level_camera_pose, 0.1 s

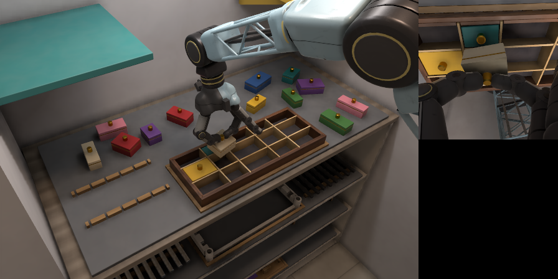R 41 675 749, 16 98 -12, 87 -9 49, 9, tips 0 -19 157, 30 108 170, 0 13 159, -30 103 174. Camera 793, 0 67 74, 100 0 0
R510669437516598488587491549009t500500500i500500500m500500500r500500500

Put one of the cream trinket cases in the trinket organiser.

R511671433514598486594491533000t500510495i500500499m500483490r500505496
